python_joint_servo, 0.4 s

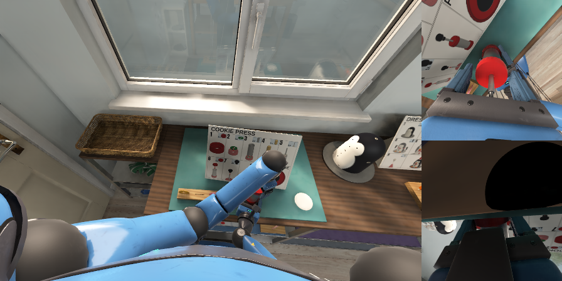R joints -43 -24 89 -79 -57 -73, 390 -178 30, 87 -31 -37, 34 94 0, 70. L joints -52 25 84 0 -109 166, 389 -178 164, 0 0 -100, -91 -41 0, 79. Torso joints 766. Base. Camera 103 5 882, 58 4 -81, 7 -100 0
right.servo_j([-0.750, -0.419, 1.546, -1.384, -0.995, -1.276])
right.gripper.move(0.070)
left.servo_j([-0.906, 0.444, 1.462, -0.002, -1.909, 2.897])
left.gripper.move(0.079)
torso.move(0.766)
base.move(0.000, 0.000, 0.000)

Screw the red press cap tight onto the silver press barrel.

right.servo_j([-0.753, -0.420, 1.547, -1.385, -0.998, -1.275])
right.gripper.move(0.060)
left.servo_j([-0.907, 0.441, 1.467, -0.002, -1.911, 2.897])
left.gripper.move(0.028)
